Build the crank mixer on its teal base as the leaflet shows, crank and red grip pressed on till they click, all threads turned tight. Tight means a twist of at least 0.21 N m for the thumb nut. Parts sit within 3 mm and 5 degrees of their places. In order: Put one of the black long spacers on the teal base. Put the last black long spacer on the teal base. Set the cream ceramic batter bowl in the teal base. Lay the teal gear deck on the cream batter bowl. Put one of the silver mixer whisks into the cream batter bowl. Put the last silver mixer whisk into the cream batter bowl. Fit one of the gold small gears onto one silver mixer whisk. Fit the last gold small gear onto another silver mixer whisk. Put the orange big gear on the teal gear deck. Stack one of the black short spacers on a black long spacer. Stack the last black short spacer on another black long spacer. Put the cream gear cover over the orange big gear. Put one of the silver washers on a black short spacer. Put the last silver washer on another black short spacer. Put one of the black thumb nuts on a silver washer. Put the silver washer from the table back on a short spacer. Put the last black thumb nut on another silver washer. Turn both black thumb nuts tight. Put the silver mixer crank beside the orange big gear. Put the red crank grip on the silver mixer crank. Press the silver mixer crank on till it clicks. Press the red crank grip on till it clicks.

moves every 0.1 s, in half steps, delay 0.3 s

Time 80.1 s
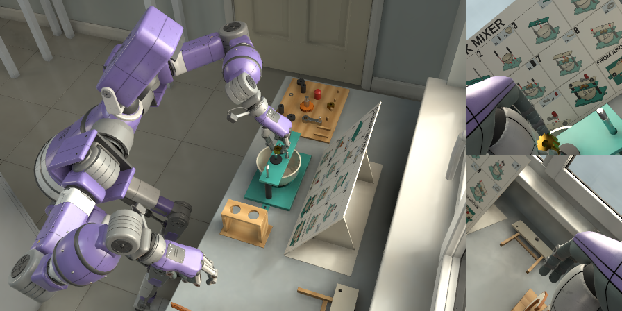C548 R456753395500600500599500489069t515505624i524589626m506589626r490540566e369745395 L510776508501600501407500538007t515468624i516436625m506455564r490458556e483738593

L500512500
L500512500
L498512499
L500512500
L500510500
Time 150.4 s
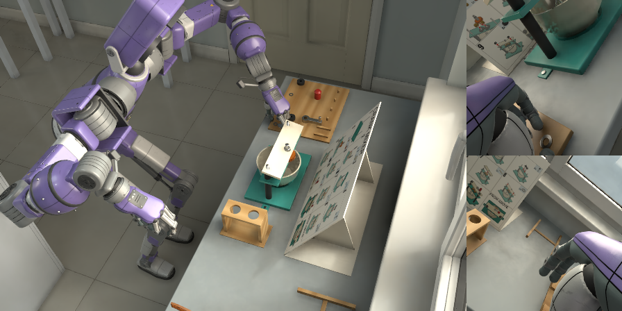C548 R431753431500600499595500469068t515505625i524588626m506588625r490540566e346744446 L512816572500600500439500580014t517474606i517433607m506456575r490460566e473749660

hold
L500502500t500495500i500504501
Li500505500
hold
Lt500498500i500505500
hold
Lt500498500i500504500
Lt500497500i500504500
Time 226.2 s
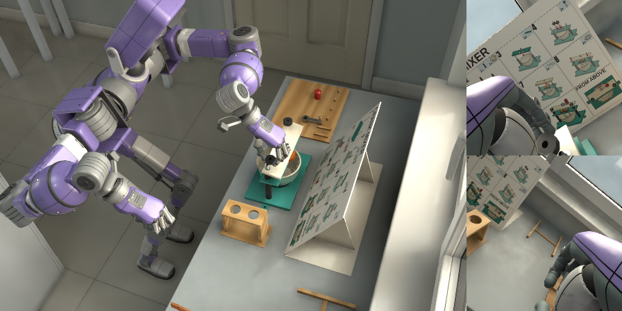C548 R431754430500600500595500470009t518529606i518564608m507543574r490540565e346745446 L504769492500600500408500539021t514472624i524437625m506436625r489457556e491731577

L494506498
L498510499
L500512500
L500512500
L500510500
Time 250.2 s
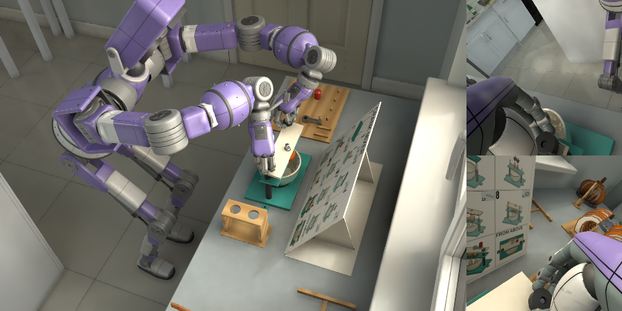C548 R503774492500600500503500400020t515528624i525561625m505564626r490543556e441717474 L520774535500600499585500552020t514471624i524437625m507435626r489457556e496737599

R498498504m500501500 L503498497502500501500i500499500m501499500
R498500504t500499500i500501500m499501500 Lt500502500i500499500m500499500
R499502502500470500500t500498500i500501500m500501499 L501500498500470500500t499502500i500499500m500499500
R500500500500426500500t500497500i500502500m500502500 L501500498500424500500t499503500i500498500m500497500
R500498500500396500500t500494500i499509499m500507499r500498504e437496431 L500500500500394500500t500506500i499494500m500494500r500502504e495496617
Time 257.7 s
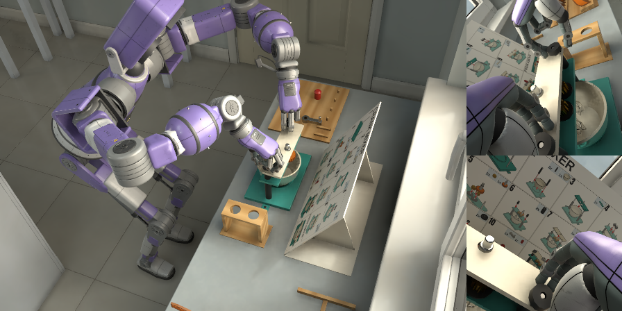C548 R501774492499600500594500466036t515521624i524572625m506572625r490540566e422720453 L519775534499600503482497598036t515479624i524429625m507427626r490460566e493734626

R503502499502404501500 L501500498499404497500m500501499
R503502499500400500500 L501500498501400498500i501501500
R501500498501396498500e545574512 L501500498501396498500
R501500498503392499500 L499500497501392498500e503470404
R501504498502388501500t500501500m500499500 L501500498502388496500t500499500m500501500e498474395
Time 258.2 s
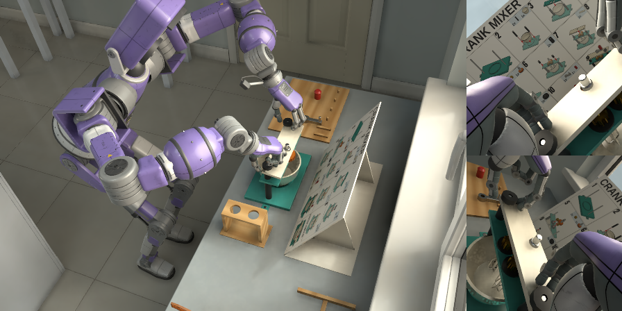C548 R502774492499600500586501551036t515521624i524572625m506572625r490540566e415729447 L520775534499600502413498549036t515479624i523427625m506428625r490460566e492726623

R502500501500384500500t500505500i500496500m500495500 L500500500503384497500t500495500i500505500m500504500e491478390
R499502502500386500500 L497500501503386499500e485484394
R499500502500420500500t500504500i500496500m500495500 L498498499503418499500t500496500i500505500m500504500
R499500502497462501500t500504500i500496500m500495500 Lt500496500i500505500m500504500
R500498500t500499500i500496500m500495500 L498500499500492500500t502495500i499500500m500505500
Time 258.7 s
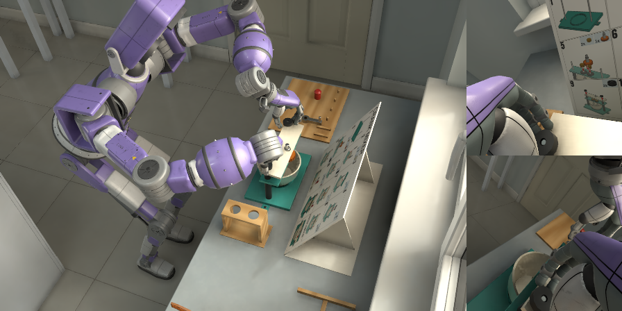C548 R502774492500600501505499600031t515524624i524570625m506569625r490540566e432740456 L520775534500600502411500454031t515476624i524430625m506430625r490460566e492720599

Ri500496500m500499500 Li499499500m500499500
R501500498498534499500i500496500m500500499 L498502499499532502500t503494500m500499500
R501502498498578499500i500496500 L500502500499578502500t503493500
R499500497498606499500t500507499i499498500m500495499e411500422 L500500500499606502500t502498500i500501500m500501500e508498596
R501500498500616500500t501517496i498493498m500490497r500500498 L500500500499614502500t500489497i500506499m500506498r500500499
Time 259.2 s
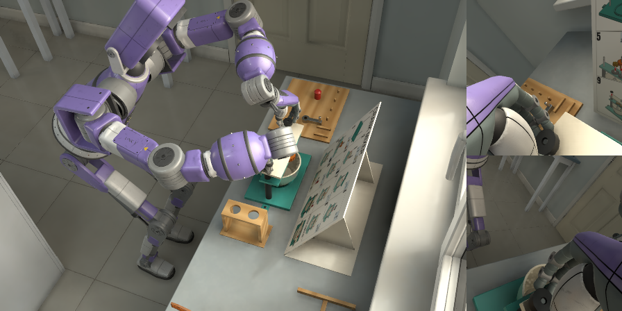C548 R502774492499600500480500598025t515524624i524564625m506566626r490540566e441739465 L520775534499600502425501434026t513473625i524431626m506432626r490460566e491719590

R501500498501614498500t502525492i497488496m500486495r500500497 L502500501499612502500t500479493i499512497m500511496r500500497e501514604
R506500496501610498500t503523492i497489496m499484494 L502500501498608504500t500474489i498514495m500514494
R509498493500610496500t506523492i496489496m499481493r500500497e451460478 L503500499498606504500t500475490i498514496r500500497e496518557
R503502497500482500500i496492497m499479492r500500497e509506504 L503502499500482500500t501474490i498515496m499515494r500500497
Rt502523492m500482493 Li499513496m499513495
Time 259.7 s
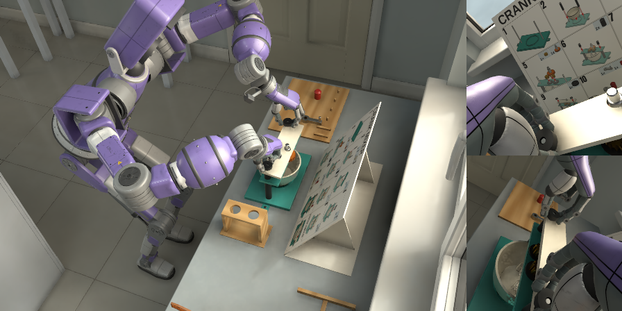C548 R501774493498600499566502575018t512530623i526560625m506567626r490540564e422739449 L519775534500600502402499521022t516470625i524433625m506433625r490460564e492720612

Rr500500497 L502500496r500500497
hold
Rt498522492i498490496m500482492r500501497 Li498511497r500499497
R498502499500508500500 L502500501500506500500
R498502499499540502500 L502500501500540500500
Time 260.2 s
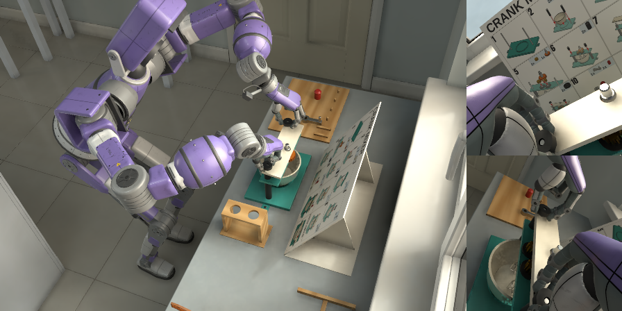C548 R501774493498600500567502574017t518531624i524560625m505565626r490540559e420738448 L519775534499600503403499523021t513470624i524435625m505434625r490460560e492720615

R498502499497576501500i498491497r500501499 L502500501499576502500r500499498
R498504499497596501500 L500500500498596504500e497532561
R497504497498600499500 L501500498499600502500
R497502497498604499500m501480491r500501499 L501502498499600502500
R497504497497604501500e531462526 L501502498498600504500t502474491i499511497m501510497r500499500
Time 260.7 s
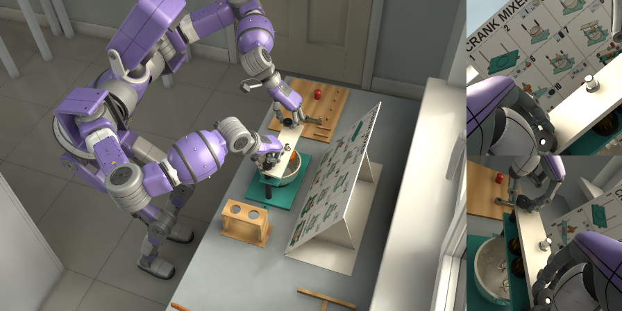C548 R501774493498600499589502546017t515531623i524560624m505567626r490542557e417736447 L519775535499600503416498555021t514470624i524435625m505434625r490458556e492723621

R496504494497604501500t501520493m500480492 L499502497500602504500t501472489i499512496m501511496e516554487
R494504493496608500500 L499502497501606503500m500511496
R492504494496610500500e566468560 L499502497499608502500
R492504494497614501500t500518493i496488496m499477490 L497502497498612504500i498511497
R490504494497612503500e569482574 L497502497500610504500
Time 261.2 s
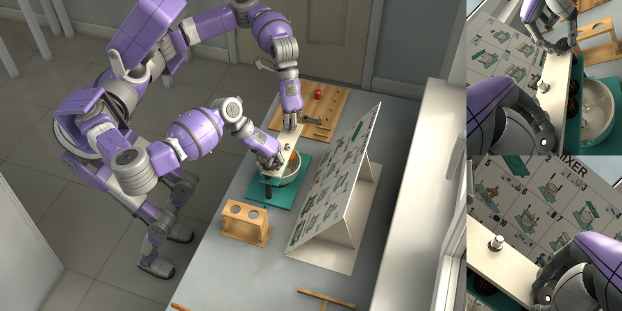C548 R502774494498600500591502459017t515533623i525561625m506569626r490543556e422726451 L520775535500600503491497600021t514471625i524435625m507435625r490457556e493734626

R489504495497612503500t496517493i496486495m500477490e560472581 L495502496501610503500e506498379
R486502498497594503500t496510497i498492498m501488496e545466575 L495500496501592503500t500484495i499507498m500506498
R485502500499552502500t497502500i500499500m500501500e520478541 L495500496502550501500t500499500i500501500m500501500
R487502499t497500500i500501500m499503501 Lt499501500i500499500m500499500
R493504497t496499499i499501499m499503500 L498502499t498501500i500499500m500498500
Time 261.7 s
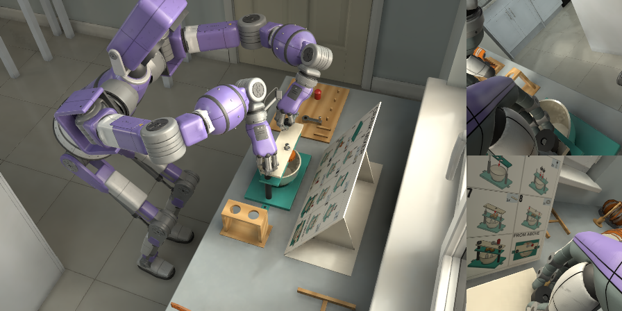C548 R503774493499600500516500401017t521533623i525563626m506566626r490543556e439720469 L520775535499600502577499563020t515470624i524435625m506435625r490457556e497740605

R498504495498478504500t496499499i499501499m500503500 L501502503503478499500t498501499i500498499m500497500
R498504495499434502500t496499500i499501500m500504500 L501502503503436499500t499501500i500497500m500496501e503500577
R497502497502400501500t494494501i499507500m501506500r500499503 L501502503501400498500t500507499i500494500m500491501r500501503
R496500498502386501500t493492501i498506500m501503499r500498506e429506421 L499502502501386498500t501505500m500491501r500501505
R499500497502388501500t492492500m501500499r500498508 L501502498499386497500m500491501r500501505
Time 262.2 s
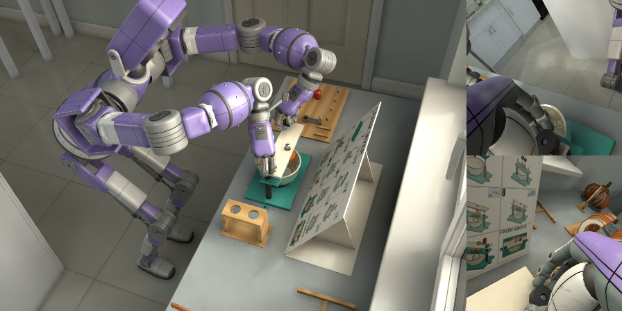C548 R502775492498600499514500401024t522529623i526566625m505570626r490543556e441717474 L520775534500600503579499562026t514474624i524433625m506434624r490457556e496739598

R503500499502394501500t497496500e430520434 L506502496500392496500r500501506e480468574
R503504497504398502500t500499500r500499504 L513502495498396495500i497496501m501494502r500501505
R505504498504400500500 L518502494498396495500i496493501r500501504
R505504498504404500500t501501500r500500502e457534463 L513504495498400499500i497494501m500500501e488456508
R501500498503404499500 L502504501501402498500i497495501m500504500e495462485
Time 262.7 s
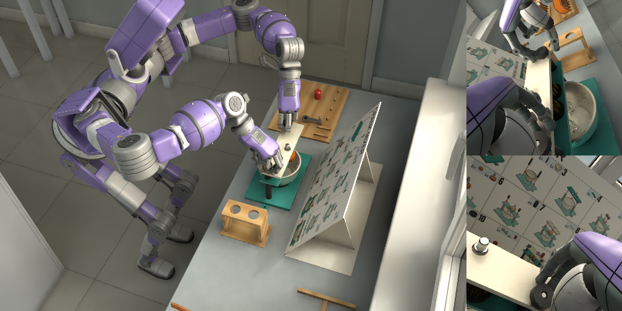C548 R501774493497600499590502456037t514520624i524573625m506573626r490541564e424719456 L517775535499600504495496600034t515479624i528433624m506426624r490459563e494735624

R498500499502404501500 L499502502502402496500m500505499e505482467
R501500498502402501500 L500502500502400496500
R503502499504400502500 L503502499502400496500
R501502498504394502500e553574518 L501502498502394496500e504468411
R500502500502390501500i500499500 L501500498502390496500i500501500
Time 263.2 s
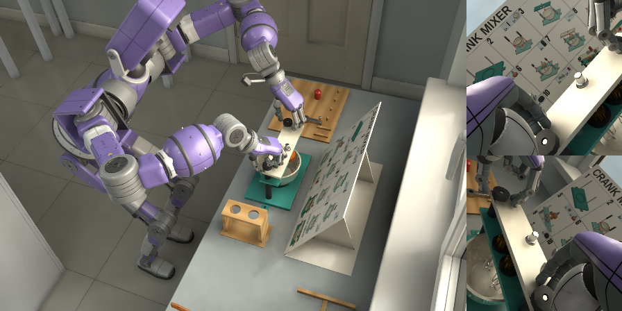C548 R502775492497600499591503540037t515521624i524573625m506573626r490540566e415728447 L520775535499600502419498559039t515479624i522424626m507427625r490460566e492727625

R500504500502384501500t500503500i500496500m500496500 L500500500503384497500t500497500i502503500m500503500e493470391
R502502501502382501500t500504500i500495500m500494500 L499502502503384497500t500495500i502506499m500505500
R499502502502396501500t500504500i500495500m500494500 L499500502503396497500i502506499e482480402
R499502502500436500500t500504500i500495500m500494500 L500500500501436498500t500496500i501506500m500505500
R498500499497476501500t500501500i500495500m500495500 L500500500501476498500t501500500m500505500
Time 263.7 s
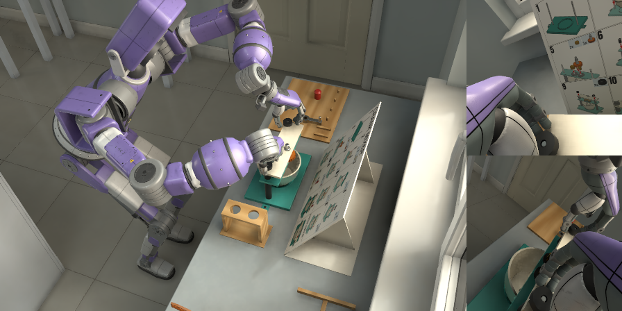C548 R502775492498600500517501598033t515523624i524570625m506571626r490540566e430741454 L520775535499600502406500465035t515478624i523426626m507429625r490460566e493720603

Rt500499500i500495500m500494500 Lt503500500i500504500m500505500
R500502500497510501500i500495500m500500499 L501502498499510502500i500506500m500505500
R501502498496550500500i500494500 L501502498499550502500i500506500m500505500e503490540
R502502496496592498500t500509498i499498499m500496498r500500499e423504425 L501502498498592504500i500505500m500499500
R501500498498612499500t501519496i498493497m500490497r500500497 L499502497500614504500t501498500i500501500m499500500e510508601
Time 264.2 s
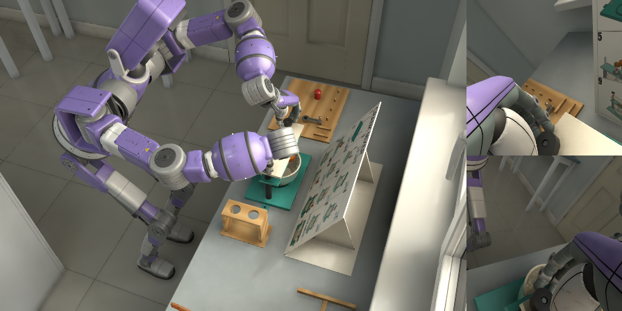C548 R502775492498600500479500598025t515523625i524563626m506564626r490540566e441740466 L520775535500600503426502432027t512477624i524434625m507436625r490460566e490718590

R501502498498616499500t502527492i497488495m499485495e410484435 L499502497500616504500t501487497i499506498m499505498r500500499
R503502497499614497500i497487495m499484494r500500497 L498502499498612504500t502478494i498511496m499511496r500500497
R503502499500500500500t507525492r500500497 L503502499500500500500t503473491i497515494m500513494
Ri496492497 Li497516494r500500497e500490459
Rt507524491m500481492r500500497 Lt501475491i497517494m500512495r500500497
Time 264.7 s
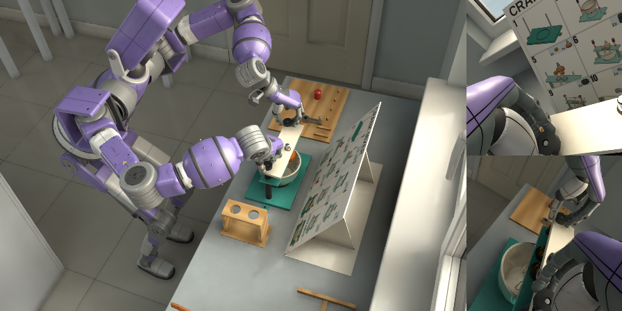C548 R501775493497600499557503582018t511529624i525559625m506565625r490540563e425740451 L520775535499600503400499509021t515473624i524436626m506438625r490460565e492718609

Ri498490497m500484494 Lt504473491i498514496
Rt503524491i498489496m500483493r500501497 Lt505473491r500500497
Rt502524492i498490497m500484494
Rt501512497i499495498m500492497r500500499 L501502498499526502500r500499497
R499502497500502500500t499500500i499500500m499500500r500499502 L501502498499564502500
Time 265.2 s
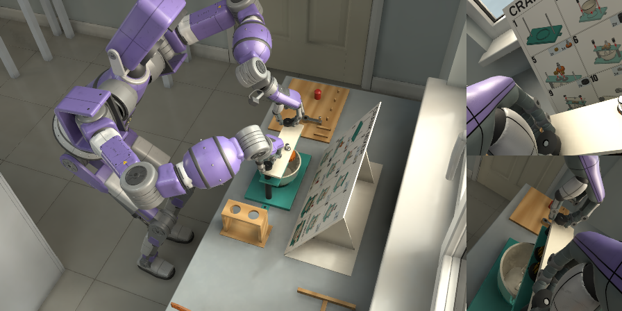C548 R501775493497600499549503587018t516528624i524559625m506564626r490541559e425740451 L521775535499600503400500500019t514473624i524438625m506440625r490459560e492719609

Rt500499500i499501500m500501500r500499502 L501502498500592504500e498522575
R500504500499500502500t500499500i499502500m500502500 L499502497500602504500m499510495r500499499
R501504498t501498500i500502500m500502500 L498502499498602504500
Rt501497500i500504500m500503500 L498502499498598504500
R501502498498518499500t500493500i500512501m500508500r500500503 L498504499500600504500
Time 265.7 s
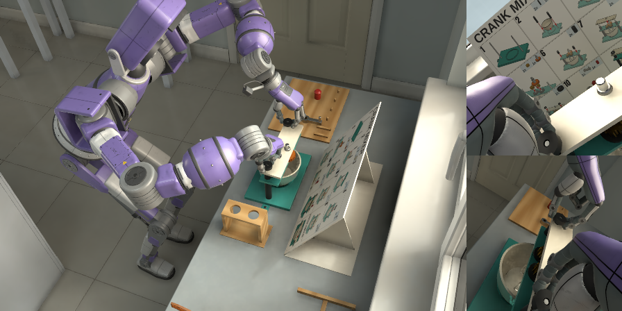C548 R501775493497600499550502587022t515526624i524561625m505566626r490540559e425740451 L521775535499600504411497546019t516473624i524437626m506441625r490458557e492721618

R500502500498550499500t499496500i500513500m501509500r500500504 L497504501500600504500e508538501
R498502499496574498500i500509500m501508500r500500505 L497504501500600504500t500473491r500499499
R498502499496582498500i500505500m501505500 L499504502502600505500
R500502500498576499500i500501500r500500502 L498504504502592505500
R502502501500554500500r500500501 L498504504501564503500
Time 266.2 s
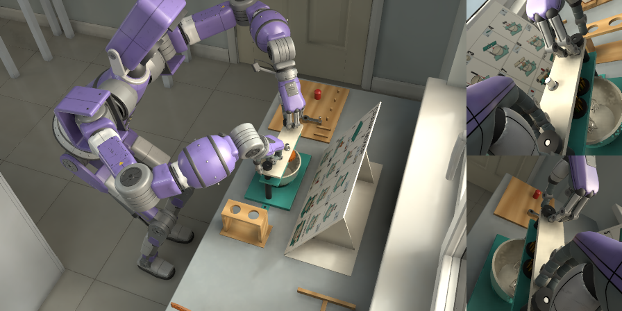C548 R501775492496600499568503574037t516521624i524572625m506573625r490540563e422739449 L521775534500600503480498598019t517472624i523436626m505441625r490458557e492731627

R502502501498538499500m500499500e497478501 L498504504501546503500t499475491e510504461
R500502500498530499500i500500501 L498504504504538502500
R500500500498528499500 L498502504504536502500
R500502500500528500500i500499500m500498500 L500502504504534502500
R501502503499524502500 L500504504504546502500
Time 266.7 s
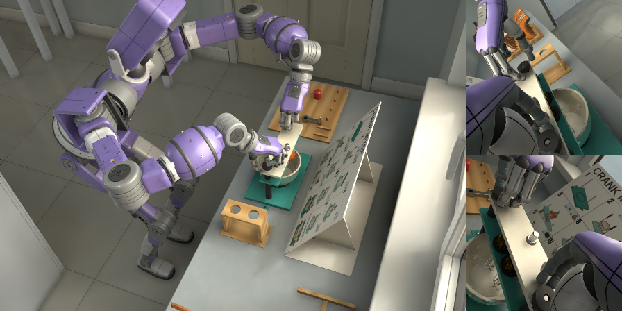C548 R502775493497600499595503530039t515521624i524574625m507575625r490540566e417733447 L521775534499600501541499591019t516472624i523435626m505440625r490457556e496738616

R500502500m500498500 L500504504504572502500
L500502504504576502500t499486496i499509497m500507497
L500502504504548502500t500499500i500501500m500501500
Ri499500501 Lt500501500i500499500m500499500
L498502504t500502500i500499500m500499500
